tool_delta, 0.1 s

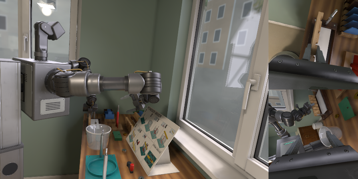R -31 299 1146, -83 45 33, 48 88 2, 86. L -324 488 1408, -12 87 47, 97 0 24, 16. Base. Camera 580, 2 16 99, 100 -10 0

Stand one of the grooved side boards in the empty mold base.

R500500500 L498500499500496500484 B500500500
